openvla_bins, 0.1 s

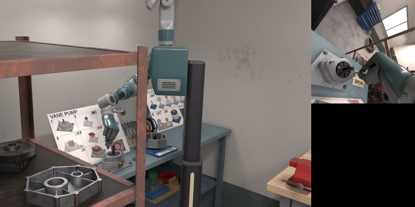R -231 198 1663, -28 96 -5, 61 14 -78, 0, tips 15 37 124, 17 50 125, 6 45 63, -10 43 56, -22 42 51. Base. Camera 706, 3 -97 -23

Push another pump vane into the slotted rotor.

128 134 130 129 122 127 1 128 128 128 128 128 128 128 128 128 128 128 128 128 128 128 128 128 128
